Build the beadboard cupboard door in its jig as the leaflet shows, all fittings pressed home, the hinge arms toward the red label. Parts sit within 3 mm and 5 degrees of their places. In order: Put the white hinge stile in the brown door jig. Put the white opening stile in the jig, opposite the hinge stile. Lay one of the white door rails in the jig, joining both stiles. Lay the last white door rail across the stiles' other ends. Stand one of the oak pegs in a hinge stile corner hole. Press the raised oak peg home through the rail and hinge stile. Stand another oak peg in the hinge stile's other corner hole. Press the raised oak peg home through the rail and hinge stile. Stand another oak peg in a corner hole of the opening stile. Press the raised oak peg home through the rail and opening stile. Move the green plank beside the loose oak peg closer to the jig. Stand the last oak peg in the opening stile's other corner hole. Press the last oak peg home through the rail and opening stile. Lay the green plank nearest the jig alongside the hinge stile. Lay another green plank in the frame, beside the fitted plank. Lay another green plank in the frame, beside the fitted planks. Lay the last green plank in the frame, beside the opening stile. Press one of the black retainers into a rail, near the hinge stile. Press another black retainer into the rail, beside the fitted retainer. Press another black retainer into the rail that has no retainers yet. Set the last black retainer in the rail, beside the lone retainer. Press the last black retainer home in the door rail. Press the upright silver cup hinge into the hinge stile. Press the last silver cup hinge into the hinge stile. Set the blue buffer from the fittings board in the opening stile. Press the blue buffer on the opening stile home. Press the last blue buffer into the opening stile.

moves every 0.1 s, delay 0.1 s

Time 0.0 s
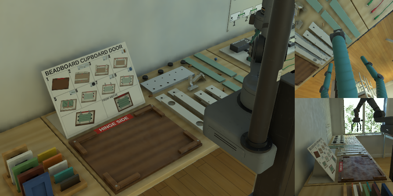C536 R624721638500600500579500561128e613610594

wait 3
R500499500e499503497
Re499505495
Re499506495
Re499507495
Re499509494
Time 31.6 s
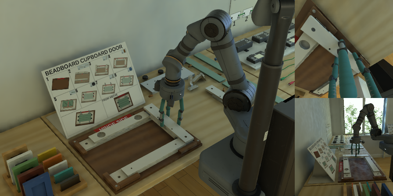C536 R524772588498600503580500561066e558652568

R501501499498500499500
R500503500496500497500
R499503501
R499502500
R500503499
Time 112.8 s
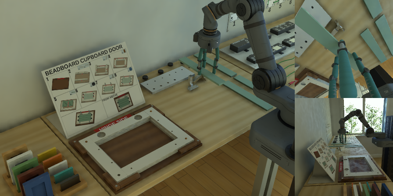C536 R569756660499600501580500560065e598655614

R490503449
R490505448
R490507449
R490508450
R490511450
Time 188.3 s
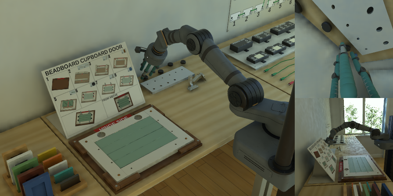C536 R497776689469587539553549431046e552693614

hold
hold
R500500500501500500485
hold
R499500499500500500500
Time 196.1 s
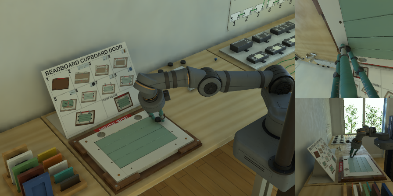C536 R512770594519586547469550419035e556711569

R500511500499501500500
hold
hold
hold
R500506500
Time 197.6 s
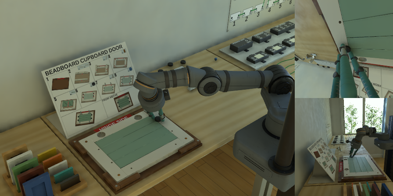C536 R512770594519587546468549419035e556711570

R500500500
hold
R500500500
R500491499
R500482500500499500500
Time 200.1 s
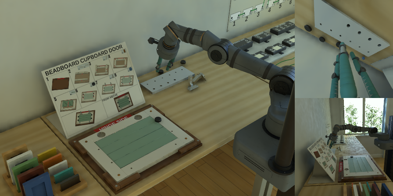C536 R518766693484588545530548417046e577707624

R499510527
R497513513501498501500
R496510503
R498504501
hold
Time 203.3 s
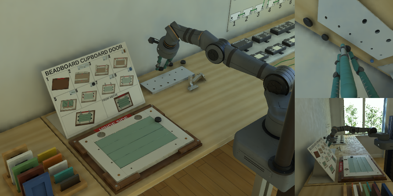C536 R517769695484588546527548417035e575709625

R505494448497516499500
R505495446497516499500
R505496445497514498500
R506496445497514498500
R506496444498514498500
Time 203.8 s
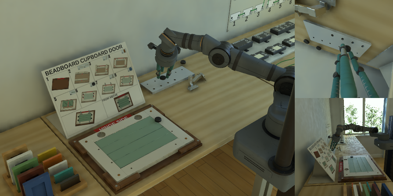C536 R520766663498590544501544410035e575704609

R506496444499513498500
R506497444499512498500
R505497445499513499500
R505497445499513499500
R505498445499512498500e492499473
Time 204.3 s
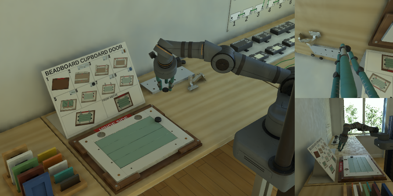C536 R522764636508590543483544412035e574701592

R505498444500512498500
R505498444500513498500
R505498444500513498500
R505498444501514498500e486500474
R505498444502514498500e485508473
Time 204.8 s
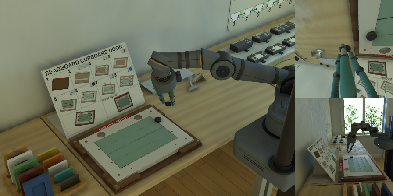C536 R524762606519589541463545418035e568700578

R505498444502514498500e483510473
R505499445502515498500
R505503449502516498500
R504505456502515498500
R503510472502510499500
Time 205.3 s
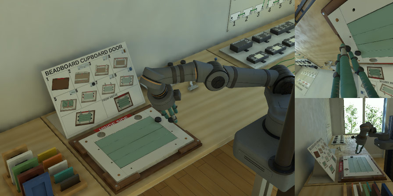C536 R526763576533587537443550435035e559704564

R502515489
R501511498
R500504501
hold
hold
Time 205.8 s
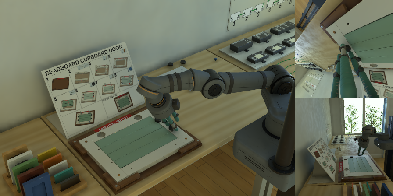C536 R526766575534586537442550436035e558709563

R501502500500501501500
R501503499501502502500
R501504499501501502500
R500505500
R499505501
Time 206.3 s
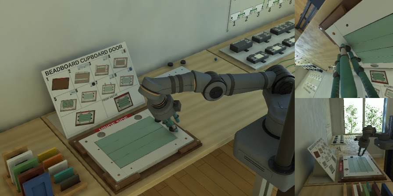C536 R527768575533587537440550437035e559712563

R500505500
hold
R500501500
hold
hold
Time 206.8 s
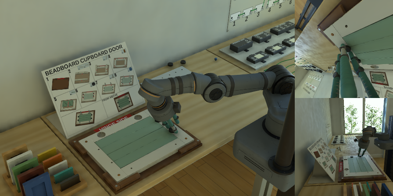C536 R527769575533587537440550437035e559713563

R500503500
R500506500
R500508500
R500510500
R500510500
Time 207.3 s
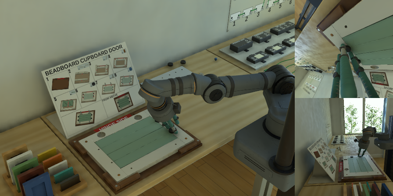C536 R527770575532587538440550437035e558714563

hold
hold
hold
R501505500
R501501500
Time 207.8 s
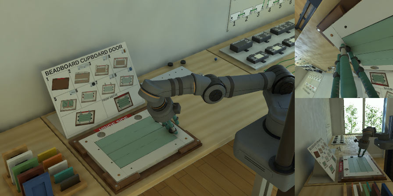C536 R526770575533587537440549437035e559714563

R500498500
R500495500
R500495500
R500497500
hold
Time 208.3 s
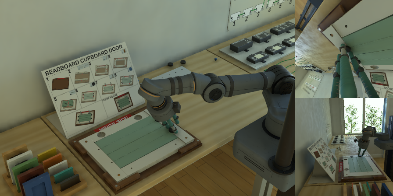C536 R527769575533587537440549437035e559713563

hold
R500502500
R500504500501500500511
R500503500
hold
hold
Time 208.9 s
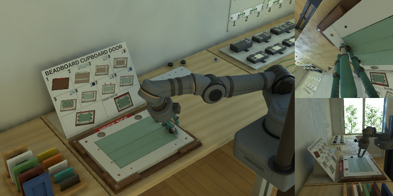C536 R526770575533587538440550437043e558714563

R501500499
R501491499
R500482501499500500500
R501479508498498500500
R503482518498495500500
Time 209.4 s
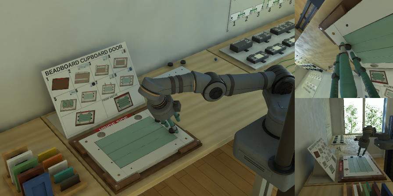C536 R527765576533587537441549437046e559709563

R505488533498491500500
R506493545498487500500
R507495551498487501500
R507495551498488501500
R507495552498488501500e524497523
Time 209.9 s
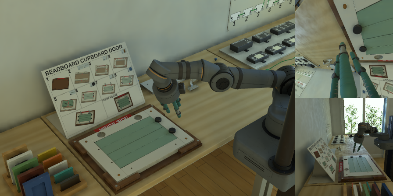C536 R530760597524589539454546424046e571706574

R507495553499488501500e523491522
R508495553499489501500e521491523
R507496551499490501500
R507496552500490501500
R507495553500490501500e517492524
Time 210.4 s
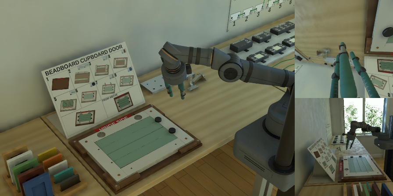C536 R534758625514590540471543415046e581703587

R508496552500490501500
R508497553500490501500
R507498553501490501500
R507498553501490501500
R507499552501490501500
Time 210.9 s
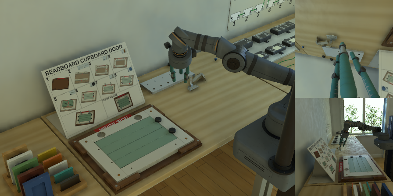C536 R539756654506590542487543410046e588702602

R507499553501490501500e510497529
R507501552501490501500e510496529
R507502552501489501500e509501529
R507503552501489501500
R507504553502489501500
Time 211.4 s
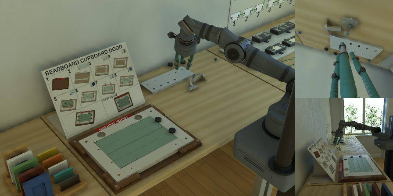C536 R544756686496590543506543410046e592701618

R506508552502489501500
R506509551503488501500
R506512551503487501500
R506515549503487501500
R504518544503488501500
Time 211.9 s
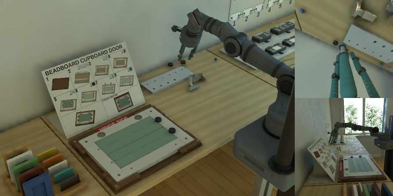C536 R549762714486589544526546415046e595705635

R502520536503490501500e502511519
R499519524503493501500e501509511
R497516512e499511505
R497509504
R498504501
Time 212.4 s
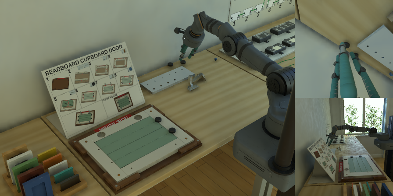C536 R549770725481587545534549420046e594710642

hold
hold
R498506502
R497512504
R497514506
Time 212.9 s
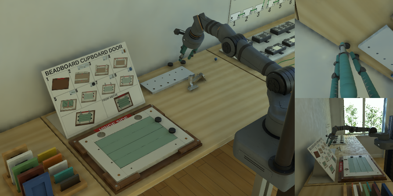C536 R549772726480587545534549420046e594712643

R498511505501500500500
R499506502
hold
hold
hold
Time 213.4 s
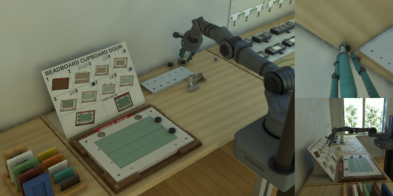C536 R548776727480587546534550420046e593714643

hold
R500500500500500500485
hold
hold
hold
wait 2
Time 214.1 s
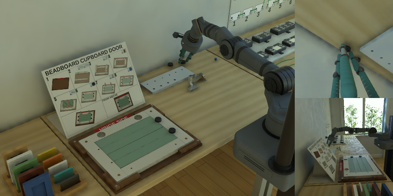C536 R548776727480587546534550420035e593714643

hold
R500500500500500500506
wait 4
R500490499
R499481496500499500500
R497479483499495498500
R494483469497490497500
R490486458496487496500
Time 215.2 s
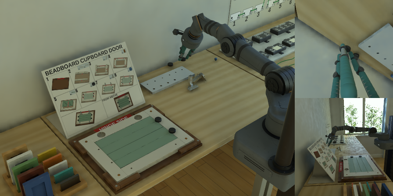C536 R547769723480587544539549422035e595708640

R487489451496485495500
R484491448496484495500
R482492448496484496500
R481493449495485496500
R479494449496485496500
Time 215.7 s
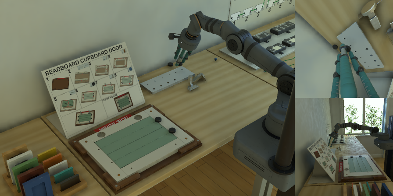C536 R538763694475592532565540435035e596698628

R478495449496485497500e494492481
R477495450496486497500
R477497451497486498500
R475498451497486498500
R475497451497486498500
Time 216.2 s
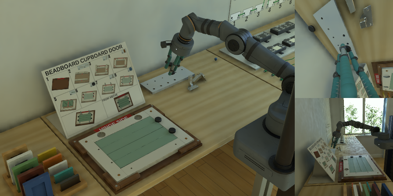C536 R526761669473594521581534451035e592693617

R474497451497486499500
R474499452497487499500
R474498453498487499500
R473499453498487500500e484501485
R473500452498486500500
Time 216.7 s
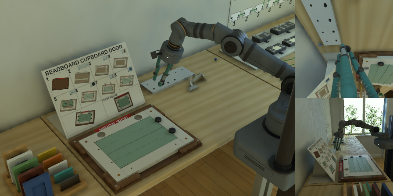C536 R511760643471595510591530472035e584691608

R473500454498487500500
R472499454498487500500
R472500454498487501500
R472500454498487501500
R472500454498486502500
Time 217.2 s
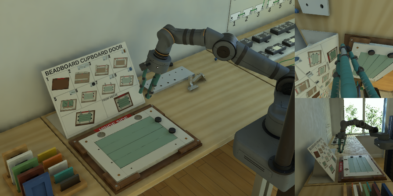C536 R496760618470595499595530495035e573691599

R471501454498486502500e478508486
R471501454498487502500
R471501454498487502500
R471501454498486503500
R471502454498485504500
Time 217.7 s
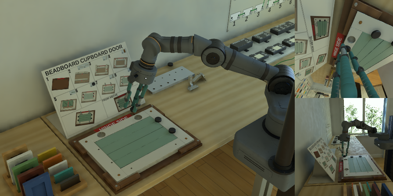C536 R480760593469594488593533519035e559694591

R472502454498485504500
R471501454498485504500e477510483
R471501454498485505500e475513483
R472502454498484506500
R473501456498484507500
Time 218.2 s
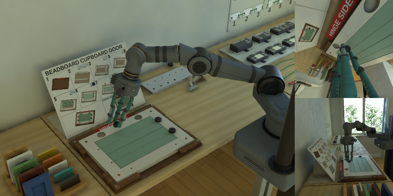C536 R463761567468591475581540543035e544699582

R474502458498484507500
R476502461498484507500
R481504466498485506500
R488510479499491505500
R495515492
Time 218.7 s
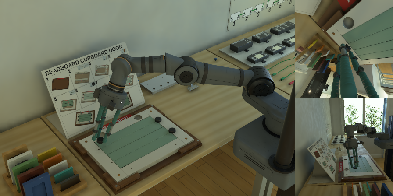C536 R450763546467587462559550563035e534704574

R500511500e501512500
hold
hold
hold
R500500500
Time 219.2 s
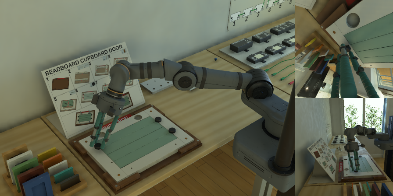C536 R450766546466586462559551563035e534707574

hold
R500501500
R500502501
R501504502
R500505502
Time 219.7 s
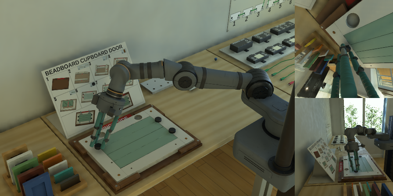C536 R450767546466586462559551563035e534708575

R500505500
R500505500
R501505500
hold
hold
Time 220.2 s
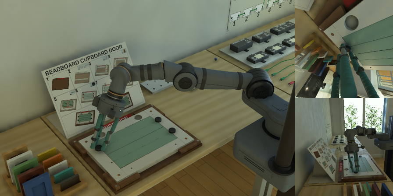C536 R451770546466586462559551563035e535709575

R500500500
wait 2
R500503500
R500506500
R500508500
R500511500499500500500
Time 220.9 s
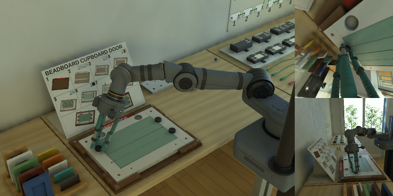C536 R451770546465586462559552562035e535710575

hold
hold
hold
R500506500
R500502500
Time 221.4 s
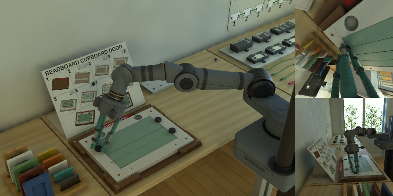C536 R451770546465585461558553562035e535710576

R500499500
R500496500
R500495500
R500496500500500500500
hold
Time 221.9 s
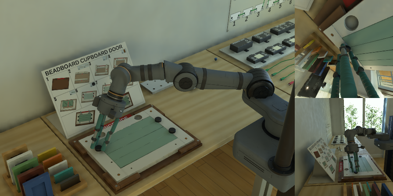C536 R451769546465586462559552562035e535709575

hold
R500501500
R500504500500500500511
hold
hold
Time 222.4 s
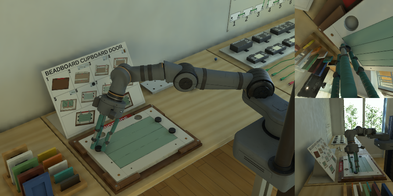C536 R451770546465586462559552562035e535709575

hold
hold
hold
R501499500
R500491500
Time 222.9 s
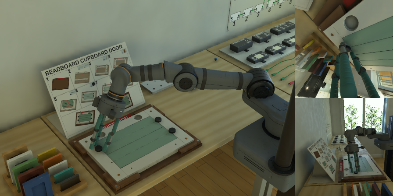C536 R451770546465586462559552562046e535709575

R501481502
R504478509502500500500
R509481519506501499500
R517486533509502498500
R524490544511503498500
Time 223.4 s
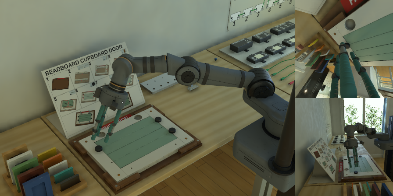C536 R455760554466589469560546565046e539701577

R527492550512504498500e524485514
R528494550512503498500e524489514
R528496548511503497500
R528497549510503497500
R528497549510503498500
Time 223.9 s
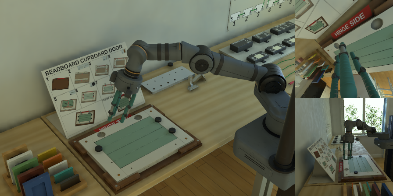C536 R470757581467594490566530569046e553693585

R529497550510502498500
R529498549509502497500
R528499549509503497500
R528500549509503498500
R528499549509503498500e521497512
